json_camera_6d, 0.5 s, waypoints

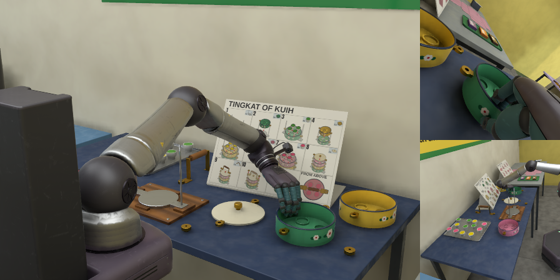R 231 199 1447, 16 99 4, 48 -5 -88, 0, tips 16 40 124, 21 54 125, 4 52 125, -13 54 122, -28 64 109. Base. Camera 659, -1 -95 -30
{"arm": {"position": [0.231, 0.199, 1.447], "rotation": [0.865, -0.159, 0.476, 0.475, -0.047, -0.879], "gripper": 0.000, "thumb": [0.016, 0.040, 0.124], "index": [0.021, 0.054, 0.125], "middle": [0.004, 0.052, 0.125], "ring": [-0.013, 0.054, 0.122], "little": [-0.028, 0.064, 0.109]}, "base": [0.000, 0.000, 0.000]}

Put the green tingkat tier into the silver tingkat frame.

{"arm": {"position": [0.231, 0.148, 1.431], "rotation": [0.861, -0.159, 0.483, 0.479, -0.060, -0.876], "gripper": 0.000, "thumb": [0.017, 0.057, 0.117], "index": [0.020, 0.044, 0.121], "middle": [0.005, 0.047, 0.123], "ring": [-0.012, 0.050, 0.120], "little": [-0.028, 0.065, 0.109]}, "base": [0.000, -0.001, 0.001]}
